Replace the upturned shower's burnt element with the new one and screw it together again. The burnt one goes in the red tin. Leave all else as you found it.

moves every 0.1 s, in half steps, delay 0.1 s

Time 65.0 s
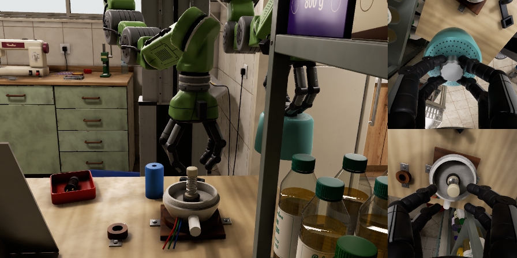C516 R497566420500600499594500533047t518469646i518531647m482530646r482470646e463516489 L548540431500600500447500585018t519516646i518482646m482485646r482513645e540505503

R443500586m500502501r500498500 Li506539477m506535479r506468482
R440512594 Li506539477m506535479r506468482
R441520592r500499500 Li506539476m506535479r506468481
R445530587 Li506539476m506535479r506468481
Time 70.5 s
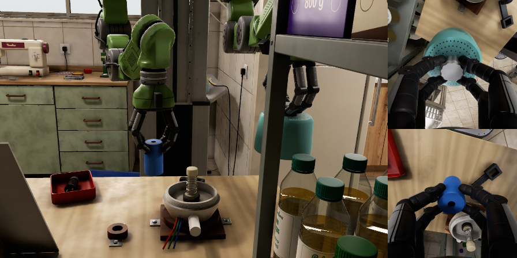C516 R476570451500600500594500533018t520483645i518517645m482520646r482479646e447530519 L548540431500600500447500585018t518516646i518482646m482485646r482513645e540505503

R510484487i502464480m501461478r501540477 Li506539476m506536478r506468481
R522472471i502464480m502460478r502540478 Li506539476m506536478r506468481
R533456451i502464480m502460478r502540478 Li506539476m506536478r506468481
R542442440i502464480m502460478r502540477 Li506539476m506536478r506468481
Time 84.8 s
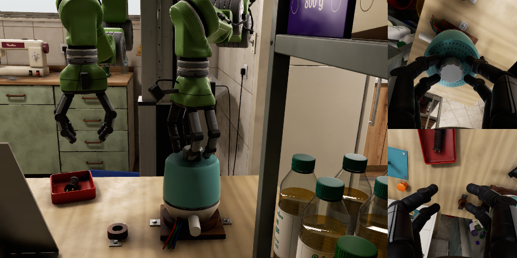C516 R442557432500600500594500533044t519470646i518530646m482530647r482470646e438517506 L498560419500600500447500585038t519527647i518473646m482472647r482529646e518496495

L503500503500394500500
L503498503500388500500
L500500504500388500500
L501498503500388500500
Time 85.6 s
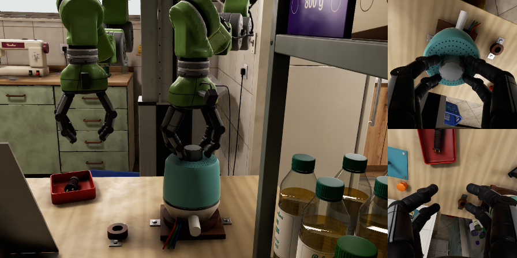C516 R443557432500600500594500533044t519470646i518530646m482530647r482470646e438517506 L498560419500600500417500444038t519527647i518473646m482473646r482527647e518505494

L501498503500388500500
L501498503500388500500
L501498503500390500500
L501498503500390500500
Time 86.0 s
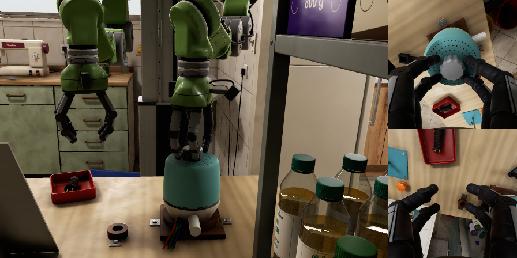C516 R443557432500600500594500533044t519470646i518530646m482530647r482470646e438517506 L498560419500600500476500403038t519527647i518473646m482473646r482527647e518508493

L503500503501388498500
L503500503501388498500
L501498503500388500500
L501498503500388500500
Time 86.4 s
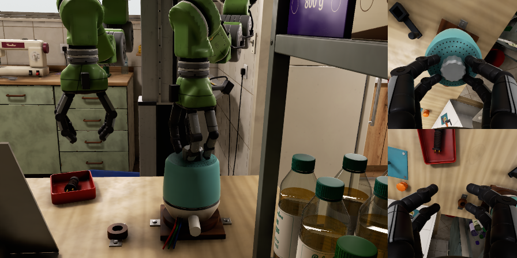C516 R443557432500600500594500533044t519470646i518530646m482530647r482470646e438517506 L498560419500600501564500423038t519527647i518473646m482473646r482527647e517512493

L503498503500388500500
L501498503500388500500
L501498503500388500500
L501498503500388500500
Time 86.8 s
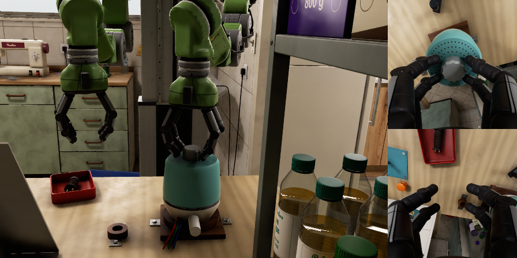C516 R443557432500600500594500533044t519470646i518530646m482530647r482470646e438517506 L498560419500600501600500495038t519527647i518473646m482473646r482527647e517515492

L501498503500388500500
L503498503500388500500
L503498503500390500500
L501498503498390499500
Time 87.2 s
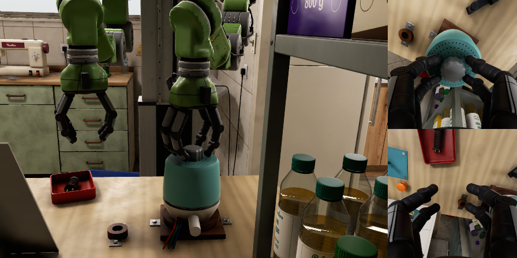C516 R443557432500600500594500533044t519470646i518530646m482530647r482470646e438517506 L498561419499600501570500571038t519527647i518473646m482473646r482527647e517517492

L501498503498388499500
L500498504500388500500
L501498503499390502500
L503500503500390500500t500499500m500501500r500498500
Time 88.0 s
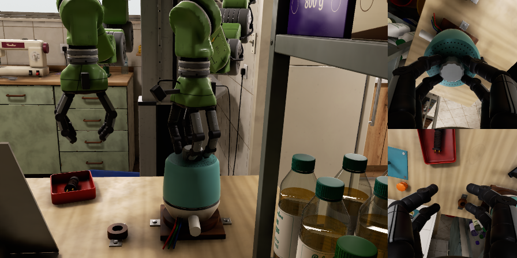C516 R443557432500600500594500533044t519470646i518530646m482530647r482470646e438517506 L498561419500600500442500581026t519520647i518478646m482478647r482521647e517520491

Lt500498499i500503499m500506498r500495498
Lt500488494i500518492m500522491r500480491
Lt500482491i500528486m500532485r500472485
Lt500485493i500525488m500528487r500475487
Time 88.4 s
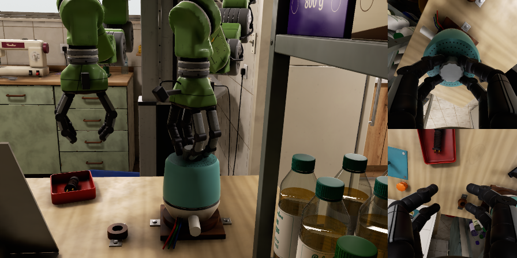C516 R443557432500600500594500533044t519470646i518530646m482530647r482470646e438517506 L498561419500600500437500577016t519514646i518482646m482481647r482516647e517520491

L501496503497514501500t499483492i500529486m500531484r500470484
L501496503497556501500t499486494i500525489m500528487r500473487
L501496503500594500500t499483492i500528487m500531485r500470484
L501496503500608500500t499481490i500531484m500534482r500466481
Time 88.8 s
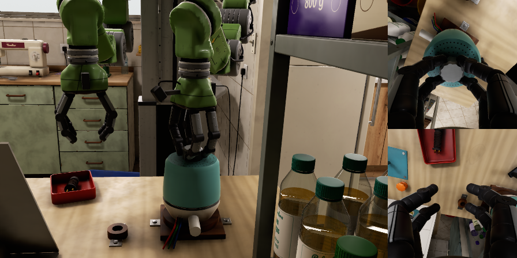C516 R443557432500600500594500533044t519470646i518530646m482530647r482470646e438517506 L499561419500600499452500587013t519513645i518483645m482482646r482516646e517520492

L501496503500610500500t499479489i500534481m500537479r500463478
L501496503500612500500r500464479
L501496503500612500500i500532482m500535481r500465480
L501496503499612502500
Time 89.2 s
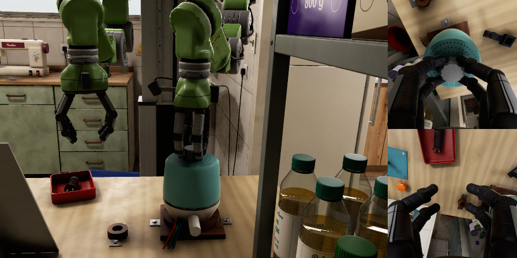C516 R443557432500600500594500533044t519470646i518530646m482530647r482470646e438517506 L499561419500600500540500591013t519513645i518484645m482483646r482516646e517518492

L501496503499614502500t499480490i500532483m500534482
L499496502500612500500
L499496502500612500500
L498496504500612500500t498481490i500531483r500466481
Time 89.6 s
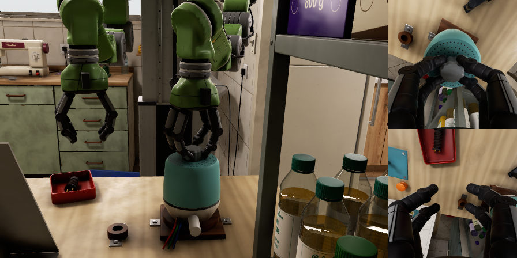C516 R443557432500600500594500533044t519470646i518530646m482530647r482470646e438517506 L499561419500600501591500541012t520513645i518484645m482483646r482516646e518517492

L498496504500612500500
L498496504500612500500
L498496504499612502500
L498496504500612500500
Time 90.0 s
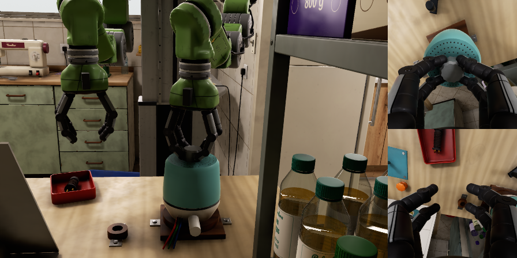C516 R443557432500600500594500533044t519470646i518530646m482530647r482470646e438517506 L499561419500600501587500450013t519513645i518484645m482483646r482517646e518514493

L498496504500610500500
L498496504500612500500
L498496504500612500500
L498496505500612500500
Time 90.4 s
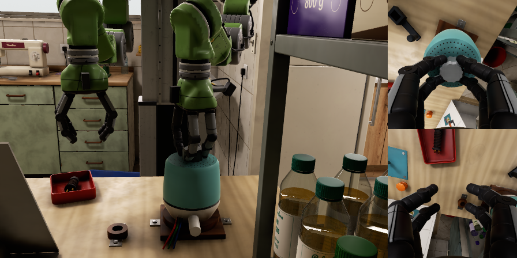C516 R443557431500600500594500533044t519470646i518530646m482530647r482470646e438517506 L499561419501600500522500402013t519513645i518484645m482483646r482516646e518511493

L499496506500612500500
L499496506500612500500
L499496506500612500500
L499496506500612500500
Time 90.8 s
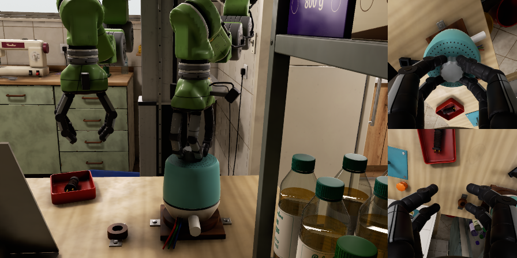C516 R443557431500600500594500533044t519470646i518530646m482530647r482470646e438517506 L499561419501600500442500419013t519513645i518484645m482483646r482516646e518509494

L499496506500610500500
L501496507500612500500
L501496507500612500500
L502496505500610500500
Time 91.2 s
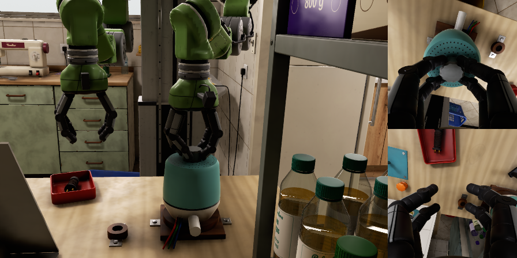C516 R443557431500600500594500533044t519470646i518530646m482530647r482470646e438517506 L499562419500600499401500488013t519513645i518484645m482483646r482516646e518505495

L502496505500612500500
L502496505500612500500
L502496505500602500500
L503496503500574500500t498482491i501531483m501533482r501466481
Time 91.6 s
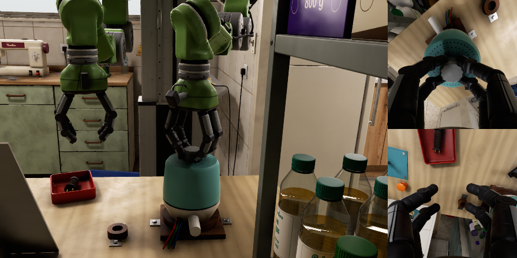C516 R442557432500600500594500533044t519470646i518530646m482530647r482470646e438517506 L499562419500600500424500565013t519513645i518484645m482482646r482516646e518502495

Re500502496 L503496503500548500500e500464496
L503496503500528500500t499490496i501517493m501518493r501481492
Lt501500500i500501500m500501500r500499500
Lt500501500i500499500m500499500r500501500
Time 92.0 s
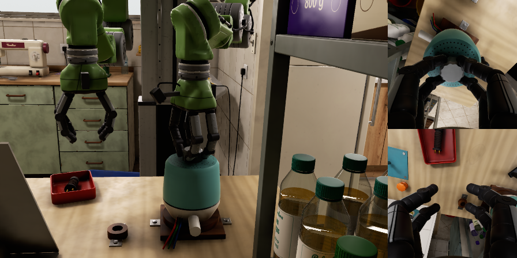C516 R442557432500600500594500533044t519470646i518530646m482530647r482470646e438518506 L499562419500600500449500586014t519513645i518484646m482482646r482517646e518496494

Lt500501500i500499500m500499500r500501500
Lt499501499i500499499m500499499r500501499
Lt499502499i500498499m500498499r500502499
Lt499510500i500492500m500492500r500508500
Lt499512501i500490501m500491500r500509500
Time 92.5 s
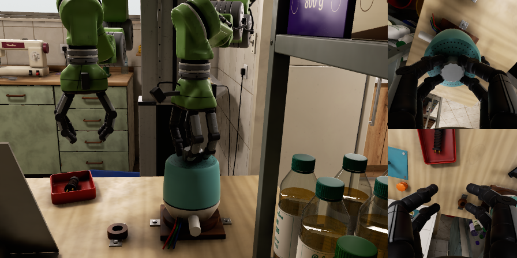C516 R442557432500600500594500533044t519470646i518530646m482530647r482470646e438518506 L499561419500600500448500586021t519517645i518480645m482479646r482521646e518496494

L502498505t499510501i500494501m500495500r500506500
Lt500503501i500499500m500499500r500501500
L503498503500476500500i500501500m500502500
L501498503500432500500
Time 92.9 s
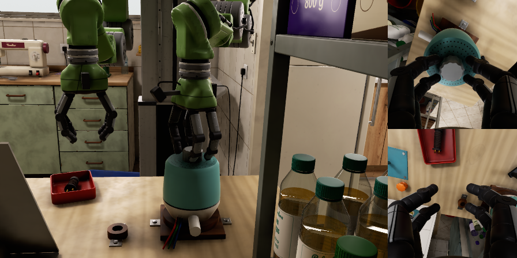C516 R443557432500600500594500533044t519470646i518530646m482530647r482470646e438518506 L499561419500600500447500585039t519528646i518473646m482472646r482527646e518497495

L501500503500400500500t500499500
L501500503500390500500
L503498503498388499500
L503498503498388499500
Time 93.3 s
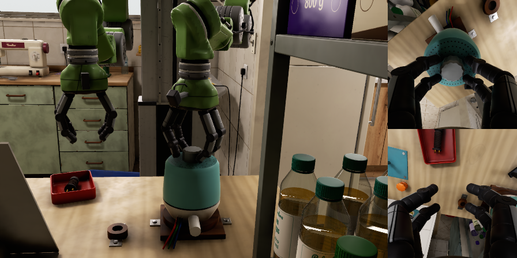C516 R443557432500600500594500533044t519470646i518530646m482530647r482470646e438518506 L499561419500600500404500528037t519527647i518473646m482474646r482526646e518501495

L501498503500388500500
L501498503500388500500
L501498503500388500500
L501498503500388500500
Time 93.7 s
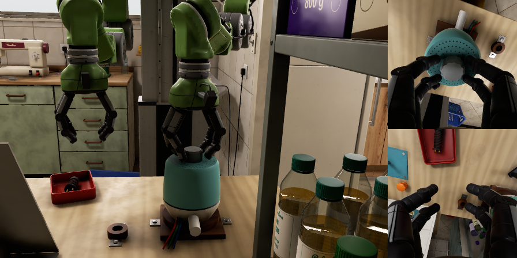C516 R443557432500600500594500533044t519470646i518530646m482530647r482470646e438518506 L499561419501600500415500448037t519527647i518473646m482474646r482526646e518505494

L501498503500388500500
L501500503500388500500
L501498503500390500500
L501498503500390500500
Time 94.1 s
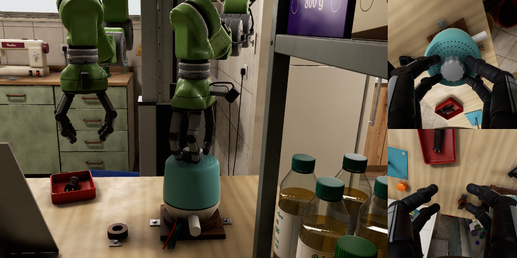C516 R443557432500600500594500533044t519470646i518530646m482530647r482470646e438518506 L499561419500600500482500402037t519527647i518473646m482474646r482526646e518508493

L501498503500388500500
L503498503500388500500
L503498503500388500500
L501498503500388500500
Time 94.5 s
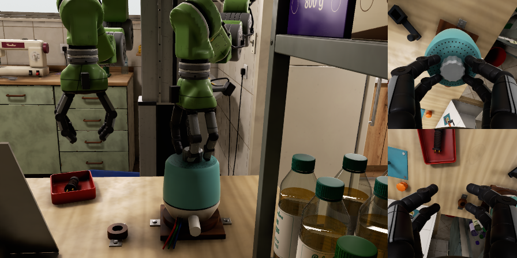C516 R443557432500600500594500533044t519470646i518530646m482530647r482470646e438518506 L499561419500600501561500420037t519527647i518473646m482474646r482526646e518512493

L501498503500390500500
L500500504500390500500
L501498503500388500500
L501498503500388500500
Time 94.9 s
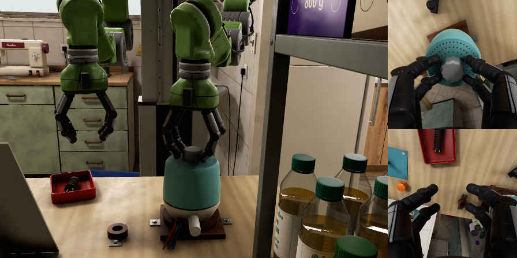C516 R443557432500600500594500533044t519470646i518530646m482530647r482470646e438518506 L499561419500600500600500491037t519527647i518473646m482474646r482526646e518514493

L503498503500388500500
L503498503500390500500
L501498503500388500500
L501500503500388500500
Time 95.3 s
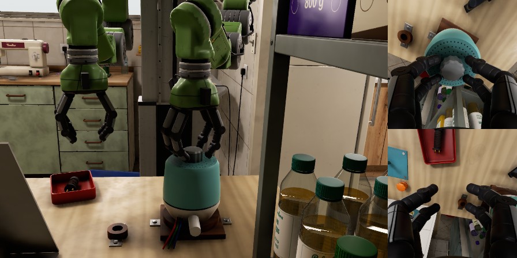C516 R443557432500600500594500533044t519470646i518530646m482530647r482470646e438518506 L499561419500600500574500568037t519527647i518473646m482474646r482526646e518516492

L501498503500388500500
L502498505499390502500
L503498503499388502500
L503498503500388500500
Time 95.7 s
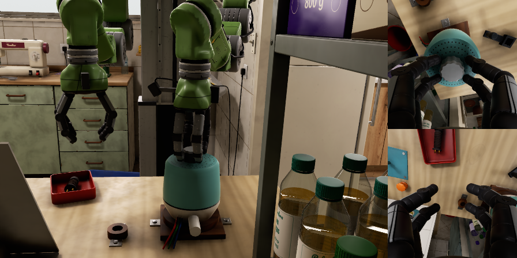C516 R443557432500600500594500533044t519470646i518530646m482530647r482470646e438518506 L499561419499600500499500600037t519527647i518473646m482474646r482526646e518518492

L501498503500410500500t500494500i500505500m500505500r500495500
L501498503500446500500t500489500i500511500m500510500r500489500
L501496503498476499500t500488500i500512500m500511500r500488500
Lt500496499i500505499m500505499r500494499
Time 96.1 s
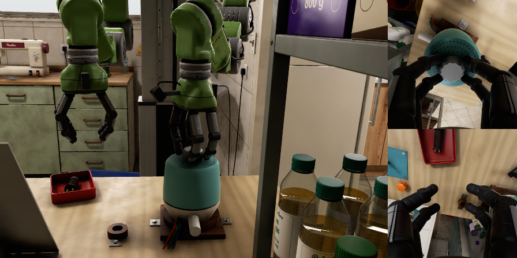C516 R443557432500600500594500533044t519470646i518530646m482530647r482470646e438518506 L499561419500600500446500584023t519519647i518480647m482480646r482520647e518519492

L502500505500500500500t500488494i500518492m500519492r500482492
L503500503t500478488i500532482m500532482r500469482
Lt499475486i500537478m500536479r500465479
L501496503500526500500m500535480r500465479
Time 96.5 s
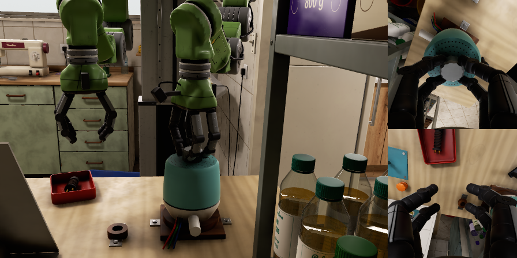C516 R442557432500600500594500533044t519470646i518530646m482530647r482470646e438518506 L499561419500600500445500584016t519515645i518483645m482484645r482516645e518519492

L501496503500570500500t499482492i500529486m500527487r500472486
L500496504500600500500t499485493i500525488m500524489r500476488
L501496503500610500500t499483493i500527487m500526488r500474487
L501496503500612500500t499481490i500531483m500530484r500470484
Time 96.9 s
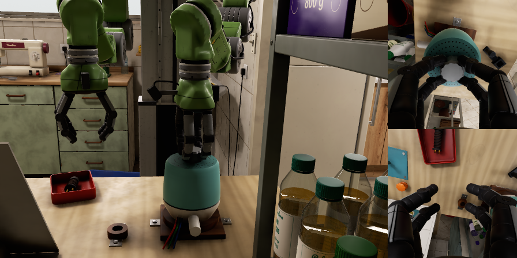C516 R443557432500600500594500533044t519470646i518530646m482530647r482470646e438518506 L499562419500600500496500600016t519515645i518483645m482484645r482516645e518518492

L500496504499612502500t499478489i500534481m500533482r500466481
L500496504500612500500t499477487i500536479m500534480r500465479
L500496504500612500500t499477488
L500496504500612500500
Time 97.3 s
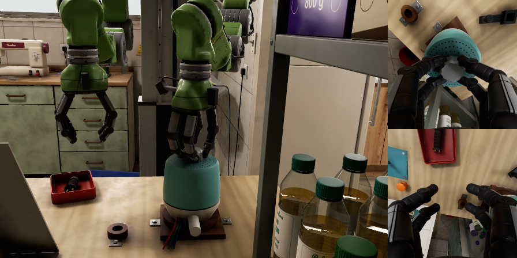C516 R443557431500600500594500533044t519470646i518530646m482530647r482470646e438518506 L499562419500600500564500577015t519514645i518483645m482484645r482516645e518517492

L500496504500612500500
L500496504500612500500
L502496505500610500500
L502496505500610500500
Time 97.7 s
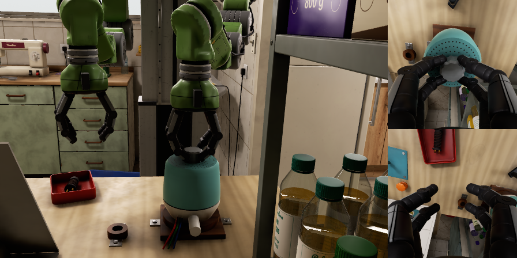C516 R443557431500600500594500533044t519470646i518530646m482530647r482470646e438518506 L499562419499600500600501494015t520514645i518483645m482484645r482516645e518515493

L502496505500612500500
L502496505500612500500
L502496505500612500500
L502496505500612500500
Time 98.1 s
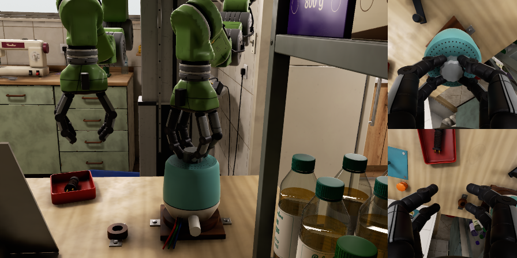C516 R442557431500600500594500533044t519470646i518530646m482530647r482470646e438518506 L499562419500600501563501422015t520514645i518484645m482485645r482516645e518512493

L502496505498612499500
L502496505498610499500
L502496505500610500500
L502496505500612500500
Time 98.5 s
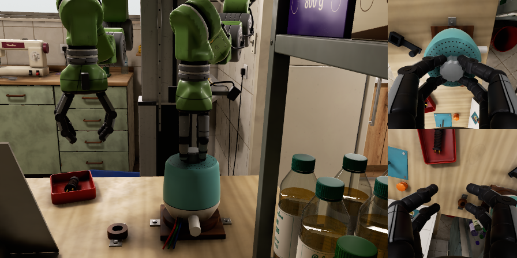C516 R442557432500600500594500533044t519470646i518530646m482530647r482470646e438518506 L499562419500600500484500401015t520514645i518484645m482485645r482516645e518510494

L502496505500612500500
L503496503500612500500
L503496503500612500500
L503496503498612499500
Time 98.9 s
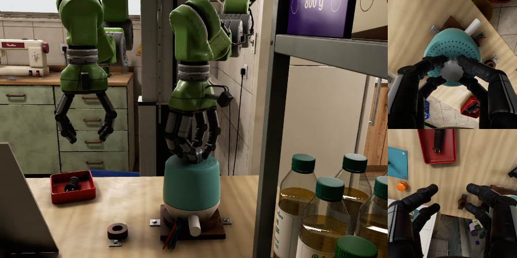C516 R443557431500600500594500533044t519470646i518530646m482530647r482470646e438518506 L499562419501600500422501437015t520514645i518484645m482485645r482516645e518507494

L503496503499612502500
L503496503499612502500
L503496503500610500500
L501496503500610500500
